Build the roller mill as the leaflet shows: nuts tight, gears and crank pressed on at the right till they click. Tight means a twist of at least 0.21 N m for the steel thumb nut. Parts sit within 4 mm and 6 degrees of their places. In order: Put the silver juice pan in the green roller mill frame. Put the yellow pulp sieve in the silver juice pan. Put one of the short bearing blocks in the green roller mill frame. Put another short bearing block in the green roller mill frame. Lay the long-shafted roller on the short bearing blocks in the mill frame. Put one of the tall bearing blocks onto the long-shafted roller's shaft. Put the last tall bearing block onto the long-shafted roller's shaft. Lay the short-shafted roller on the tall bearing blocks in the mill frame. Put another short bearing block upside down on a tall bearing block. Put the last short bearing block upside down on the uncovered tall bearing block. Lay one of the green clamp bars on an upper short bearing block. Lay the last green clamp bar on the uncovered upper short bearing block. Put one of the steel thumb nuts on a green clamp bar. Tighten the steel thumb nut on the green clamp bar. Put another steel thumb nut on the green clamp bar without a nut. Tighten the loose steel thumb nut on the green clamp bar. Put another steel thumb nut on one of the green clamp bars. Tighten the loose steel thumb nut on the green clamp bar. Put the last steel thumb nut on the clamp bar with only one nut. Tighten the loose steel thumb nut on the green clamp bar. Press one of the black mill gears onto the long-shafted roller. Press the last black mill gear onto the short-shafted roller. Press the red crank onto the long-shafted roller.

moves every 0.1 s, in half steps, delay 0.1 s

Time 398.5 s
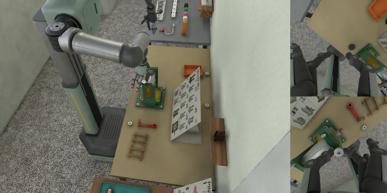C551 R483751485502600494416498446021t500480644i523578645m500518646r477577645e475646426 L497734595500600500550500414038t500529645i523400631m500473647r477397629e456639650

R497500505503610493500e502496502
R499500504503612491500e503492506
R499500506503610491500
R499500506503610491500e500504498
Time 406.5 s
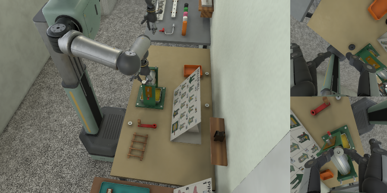C551 R483752485500600501425499566021t500480645i523583643m500518646r477578645e472651420 L497734595500600500551500414038t500529645i523400631m500473647r477397629e456639650

R496500501500610500500e497510494
R498500500502610500500e500494498
R496500501502608500500e500494498
R496498501500608500500
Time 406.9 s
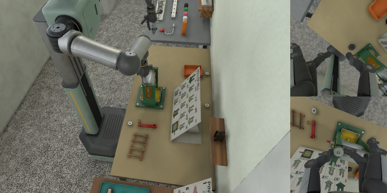C551 R483752485501600501497499600021t500480645i523580644m500518646r477578645e472651419 L497734595500600500551500414038t500529645i523400631m500473647r477397629e456639650

R498500500500608502500i500498500e503492504
R498500500500608502500
R496498501500608500500e497508496
R496498501502610500500
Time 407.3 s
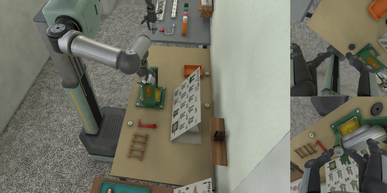C551 R483752485500600501571500571021t500480645i523578645m500518646r477578645e472652419 L497734595500600500551500414038t500529645i523400631m500473647r477397629e456639650

R496500501502602500500e498510498
R496500501500564500500
hold
hold
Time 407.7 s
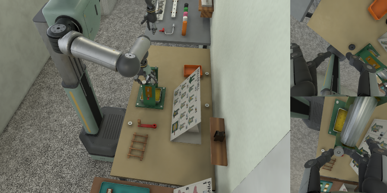C551 R483752485500600501598499519021t500480644i523578645m500518646r477578645e471654418 L497734595500600500551500414038t500529645i523400631m500473647r477397629e456639650

R498498500500500500500
hold
Rt500511496m500484494
R498500500500498500500t500504499m500494498
Rt500499500m500501500
R498500500500498500500
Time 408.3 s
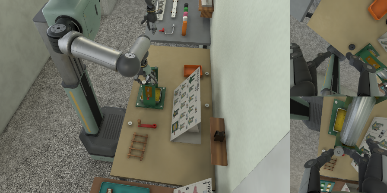C551 R483752485500600501598500519022t500479645i523578645m500519646r477578645e471654419 L497734595500600500551500414038t500529645i523400631m500473647r477397629e456639650

R498500500500490500500t500499500
R498500500500456500500m500501500
R498500498500418498500t500497500i500502499m500502500r500502499
R498502498500400498500
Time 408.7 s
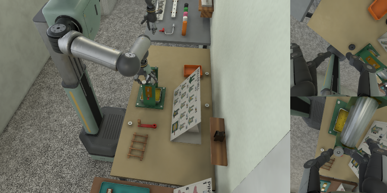C551 R483752485500600501591500542025t500478645i523578645m500521646r477578645e472653419 L497734595500600500551500414038t500529645i523400631m500473647r477397629e456639650

R498502498500394500500e503482504
R498502498500394500500
R500502498500392500500i500508496r500508496e505474509
R498502498500394500500i500512494m500501500r500514492
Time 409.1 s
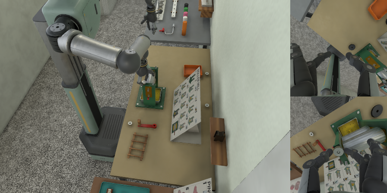C551 R483752485500600501534499594029t500475645i523580644m500522646r477580644e473649420 L497734595500600500551500414038t500529645i523400631m500473647r477397629e456639650

R498498500500392498500i500517490r500516490
R498500498500392498500i500514490m500501500r500512492
R498502498500394500500i500511492r500510492e503478510
R498500498500394500500
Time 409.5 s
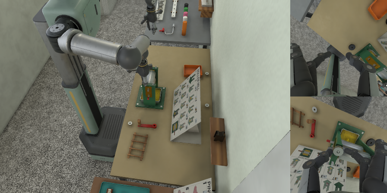C551 R483752485500600501455499589030t500475645i523597633m500523646r477597634e473644422 L497734595500600500551500414038t500529645i523400631m500473647r477397629e456640650

R498500498500392500500e504476512
R498500500500394498500i500501499r500504496
R498502498500394498500e504474514
R498504498500392500500
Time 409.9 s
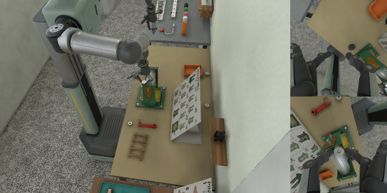C551 R483752485500600501404500529031t500475645i523602630m500523646r477600632e474639425 L497734595500600500551500414038t500529645i523400631m500473647r477397629e456639650

R498500498500394500500i500502498r500503498
R498500498500394500500e503472518
R498502498500392498500r500503497e502486512
R498502500500394498500r500501499e500500502
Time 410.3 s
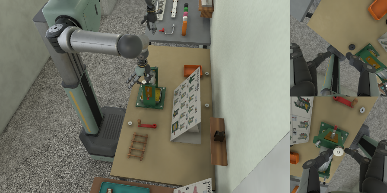C551 R483752485500600501413500451031t500475645i523601631m500523646r477602630e475634427 L497734595500600500551500414038t500529645i523400631m500473647r477397629e456639650

R498500498500394500500
R498500498500394500500e500502498
R498500500500394500500
R498502498500394498500e501496504
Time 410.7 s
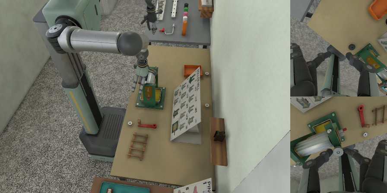C551 R483752485500600501475501403031t500475645i523601631m500523646r477602629e475634428 L497734595500600500551500414038t500529645i523400631m500473647r477397629e456639650

R498502498500394498500e500504498
R498502498500394500500
R498502498500394500500
R498500498500392500500
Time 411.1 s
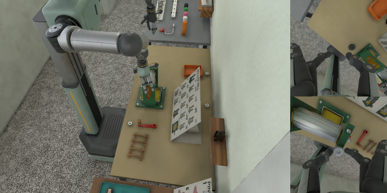C551 R483752485500600501553500415031t500475645i523601631m500523646r477602629e475633429 L497734595500600500551500414038t500529645i523400631m500473647r477397629e456639650

R498500500500400500500
R498502500500438500500
hold
hold
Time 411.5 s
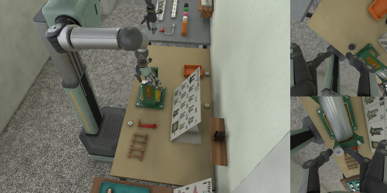C551 R483752485500600501591500458031t500475645i523601631m500523646r477602629e475630431 L497734595500600500551500414038t500529645i523400631m500473647r477397629e456639650

hold
Rt500504500i500502498m500497500
R498500498500502498500t500505500m500496500
Rt500505500
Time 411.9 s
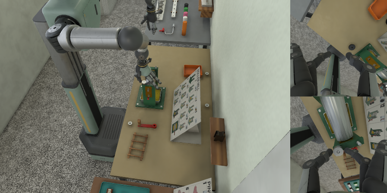C551 R483752485500600501591500458028t500476645i523601631m500522646r477602629e475630431 L497734595500600500551500414038t500529645i523400631m500473647r477397629e456639650

R498502500500510500500t500502500m500496500
R498502500500544500500t500502499i500502498m500498499
R498502498500582500500t500508497i500500499m500490497r500497503
R498502498502602500500t500513495i500497502m500482493r500494505
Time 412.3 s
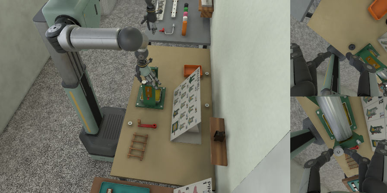C551 R483752485501600500578500438024t500478645i523600632m500519646r477602629e475632429 L497734595500600500551500414038t500529645i523400631m500473647r477397629e456639650

R498502498502606500500t500515494i500495504m500479491r500494505e498520484
R498500498500606500500t500515494i500495504r500494505
R498500500500606500500i500496503m500480492r500494505
R498500500500606500500r500493505
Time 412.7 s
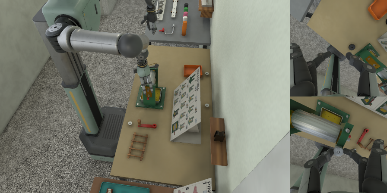C551 R483752485500600500511500401021t500479644i523592638m500518646r477596635e475638426 L497734595500600500551500414038t500529645i523400631m500473647r477397629e456639650

R498500500500606500500t500515495i500498501
R498500500500608500500e496522486
R498500500502608500500i500499501r500496503
R498500498502606500500i500496502r500495503e496516488 Le500504500
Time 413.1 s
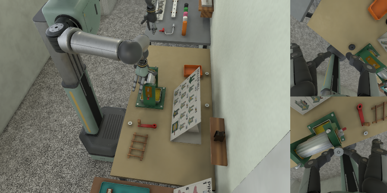C551 R483752485500600500435500424021t500480645i523589640m500518646r477589639e474643423 L497734595500600500551500414038t500529645i523400631m500473647r477397629e456640650

R498500498500606500500r500497502
R498500500500606500500r500499500
R498500500500606500500i500496502m500479491r500499500
R498500500500606500500i500495502
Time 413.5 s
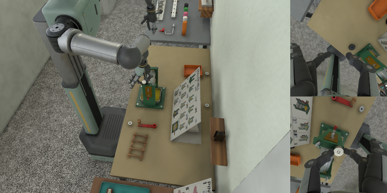C551 R483752485500600501400500494021t500480645i523585642m500518646r477586642e473648421 L497734595500600500551500414038t500529645i523400631m500473647r477397629e456640650

R498500500500608500500r500496502e497516494
R498500500502606500500i500496502r500496502
R498500500502606500500
R498500500500606500500i500497501r500497501e500500500
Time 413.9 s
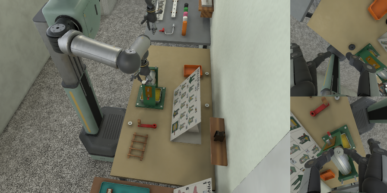C551 R483752485500600501426499567021t500480645i523580644m500518646r477582643e472652419 L497734595500600500551500414038t500529645i523400631m500473647r477397629e456640650

R498500500500608500500e503490504
R498500500500606500500r500497501
R496500501500608500500e500504498
R498500498500606500500e502488502
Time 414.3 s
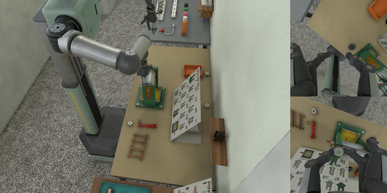C551 R483752485500600501498499600021t500480645i523577645m500518646r477579645e472652419 L497734595500600500551500414038t500529645i523400631m500473647r477397629e456640650

R498500500500606500500e503492504
R498500500500608500500
R498500500502606500500e500494498
R498500500502606500500
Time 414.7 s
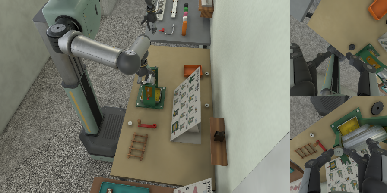C551 R483752485501600500571499571021t500480645i523577645m500518646r477578645e472651419 L497734595500600500551500414038t500529645i523400631m500473647r477397629e456640650

R498500500500600500500e500504500
R498500500500564500500
hold
hold
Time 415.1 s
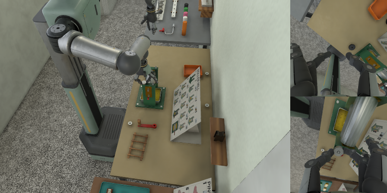C551 R483752485501600500598499521021t500480645i523577645m500518646r477578645e472652419 L497734595500600500551500414038t500529645i523400631m500473647r477397629e456640650

R498500500502500500500
hold
R498500500500500500500
Rt500511496m500484494
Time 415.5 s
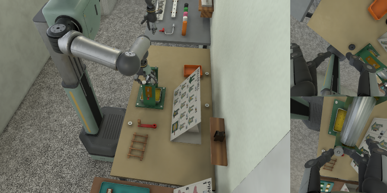C551 R483752485501600501598499520021t500480645i523577645m500518646r477578645e472652419 L497734595500600500551500414038t500529645i523400631m500473647r477397629e456640650

Rt500504499m500494499
R496500501500498500500t500499500m500501500
R496500501500496500500
R498500498500490500500t500499500
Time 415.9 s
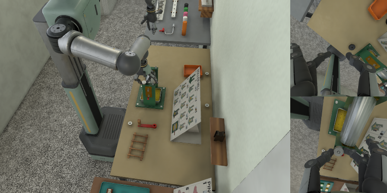C551 R483752485500600501598499521024t500479645i523577645m500520647r477578645e472652419 L497734595500600500551500414038t500529645i523400631m500473647r477397629e456640650

R498500498500456500500m500500499
R498502498500420500500t500497500i500502499m500503500r500502499e503484504
R498502498500400500500t500496500m500503500
R498500498500396498500t500497500m500503500
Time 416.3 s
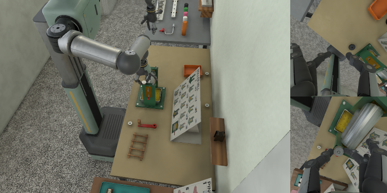C551 R483752485500600501581499559027t500477645i523578645m500522646r477579645e472649420 L497734595500600500551500414038t500529645i523400631m500473647r477397629e456640650

R498502498500394498500i500502499m500501500r500502499e505476509
R498502500500394500500i500513494r500511494
R498500498500394500500i500516491r500517490
R498500498500394500500i500513492r500516490e503478508
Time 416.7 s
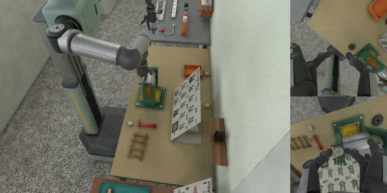C551 R483752485500600501513499599031t500475645i523586641m500523646r477585641e473645421 L497734595500600500551500414038t500529645i523400631m500473647r477397629e456640650

R498500498500394500500i500510492r500512491
R498502498500394498500i500509493r500507494e504476514
R498502498500394498500r500505496
R498500498500394500500i500504497m500500501
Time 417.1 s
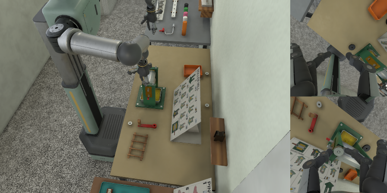C551 R483752485500600501438499578031t500475645i523600632m500523646r477600631e474640424 L497734595500600500551500414038t500529645i523400631m500473647r477397629e456640650

R498500498500394500500i500502498e505472517
R500502498500392498500
R500502500500394498500
R498502500500394500500e501494506
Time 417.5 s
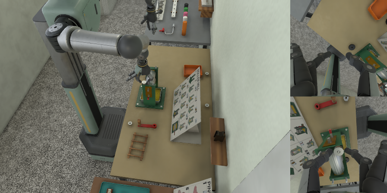C551 R483752485500600501400500509031t500475645i523602629m500524647r477602629e475635427 L497734595500600500551500414038t500529645i523400631m500473647r477397629e456639650

R498500498500394500500e498500500
R498502498500394500500
R498500498500394498500e500500500
R498500500500392498500
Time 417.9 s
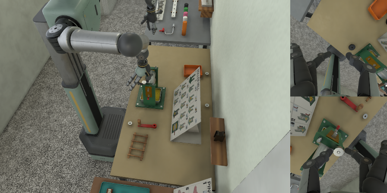C551 R483752485500600501424500435031t500475645i523603629m500523647r477602629e475634427 L497734595500600500551500414038t500529645i523400631m500473647r477397629e456640650

R496502499500394500500e501496504
R498502498500394500500e499506496
R498500498500392500500
R498502498500394498500e500504498
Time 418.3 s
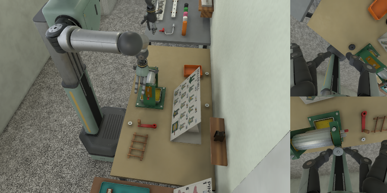C551 R483752485500600501495501400031t500475645i523603629m500523647r477602629e475634428 L497734595500600500551500414038t500529645i523400631m500473647r477397629e456639650

R498502500500394498500
R498502498500394500500
R498500498500394500500
R498500498500400500500
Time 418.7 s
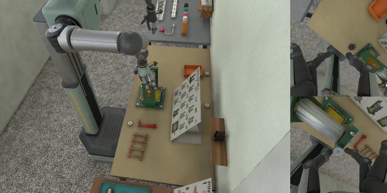C551 R483752485500600501569500427031t500475645i523603629m500523647r477602629e475632429 L497734595500600500551500414038t500529645i523400631m500473647r477397629e456640650

R498500500500440500500
R498502498500478500500
hold
hold
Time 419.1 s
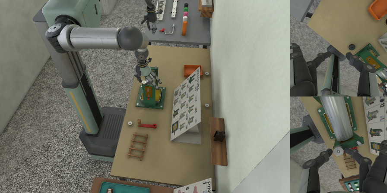C551 R483752485500600501591500458031t500475645i523603629m500523647r477602629e475630431 L497734595500600500551500414038t500529645i523400631m500473647r477397629e456640650

R498500500500502498500t500503500m500497500
Rt500506500m500494500
R498502500500504500500
R498502498500510500500t500506500m500494500
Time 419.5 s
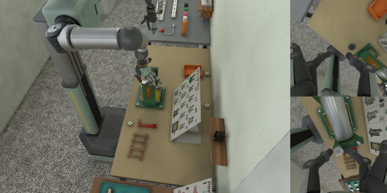C551 R483752485501600501590500457025t500478645i523603629m500520647r477602629e475630431 L497734595500600500551500414038t500529645i523400631m500473647r477397629e456640650

R498502498500544500500t500506498i500499501m500491497
R498502498500580500500t500516493i500496504m500476489r500497503
R498502498502598500500t500524488i500494505m500464479r500494505
R498502498502602500500i500494505m500465480r500494505
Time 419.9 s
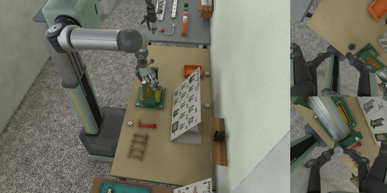C551 R483752485500600500565500424020t500480645i523601631m500518647r477601631e475634428 L497734595500600500551500414038t500529645i523400631m500473647r477397629e456640650

R498500498500604500500t500524489i500494505m500464480r500494505
R498500500500606500500t500526487i500494505m500462478r500494505
R498500500500606500500i500493505m500462477r500493505e498516490
R498500498500604500500
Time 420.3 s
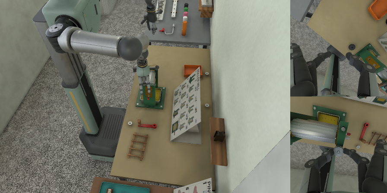C551 R483752485500600500491500400019t500480645i523594637m500517646r477594637e474639425 L497734595500600500551500414038t500529645i523400631m500473647r477397629e456639650

R498500498500606500500
R498500498502606500500i500496503r500496502
R498500498502606500500i500495503r500496502
R498500498500606500500i500496502r500495503e497516492 Le500498500
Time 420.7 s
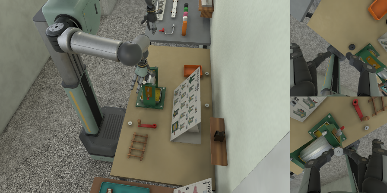C551 R483752485500600501423501437019t500481644i523589640m500517646r477587641e473645422 L497734595500600500551500414038t500529645i523400631m500473647r477397629e456639650

R498500498500604500500i500499500r500495503
R498498500500606500500i500499501r500495502
R498500498500606500500i500496502r500497501
R498500498500604500500i500497501r500498501e497512494
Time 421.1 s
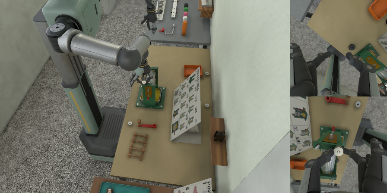C551 R483752485500600501401500511019t500481644i523586642m500517646r477581644e473649420 L497734595500600500551500414038t500529645i523400631m500473647r477397629e456639650

R498498498502604500500i500501499r500497501
R498500498500598500500i500499500m500461477
R498500498500564500500i500497501
hold
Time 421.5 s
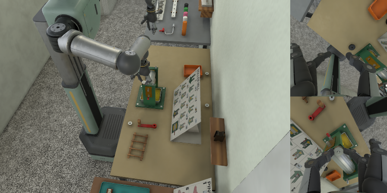C551 R483752485500600501433499574019t500480644i523583643m500517646r477578645e472653419 L497734595500600500551500414038t500529645i523400631m500473647r477397629e456639650

Ri500496502
R498502498500500500500
hold
hold
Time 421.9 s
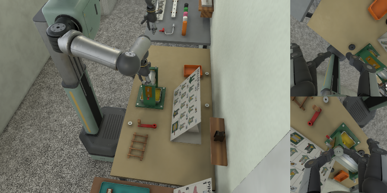C551 R483752485500600501435499576020t500481644i523578645m500518646r477578645e472653419 L497734595500600500551500414038t500529645i523400631m500473647r477397629e456639650

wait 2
R498500498500502498500t500524489m500464480
R496498499500500498500t500511496m500482493
Rt500499500m500499500
R498500498500494500500m500501500
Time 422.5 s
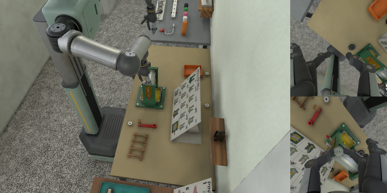C551 R483752485500600501434500575021t500480645i523578645m500518646r477578645e472652419 L497734595500600500551500414038t500529645i523400631m500473647r477397629e456639650

R498500498500460500500
R498500500500424498500t500500499
R498500500500406498500t500499500m500501500
R498502500500400500500t500496500m500503500e505478505 Le502500498
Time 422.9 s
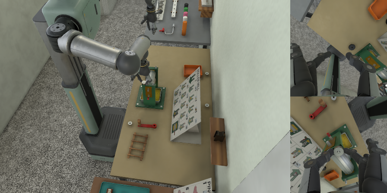C551 R483752485501600501410500545025t500478645i523578645m500520647r477578645e472650419 L497734595500600500551500414038t500529645i523400631m500473647r477397629e456639650

R498502498500400500500m500503499
R498500498500398500500
R498500498500400500500t500499500i500511494r500511494
R498502500500400498500i500518490m500501500r500517491e505480509
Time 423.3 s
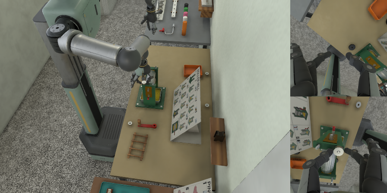C551 R483752485500600501405500470031t500475645i523578645m500523646r477578645e473646421 L497734595500600500551500414038t500529645i523400631m500473647r477397629e456639650

R498502498500400498500i500519488 Le502500500
R498502498500400500500r500513491e504478512
R498502498500400500500i500505496r500509493
R498498500500406500500i500504496r500507494
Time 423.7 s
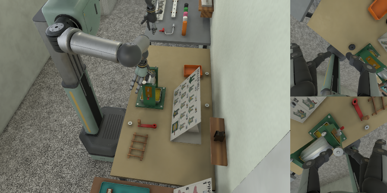C551 R483752485500600501451501413031t500475645i523595635m500524646r477597634e474641423 L497734595500600500551500414038t500529645i523400631m500473647r477397629e456640650

R498500498500442500500
R498502498i500504497
R498502498500498500500i500503498r500503497
hold
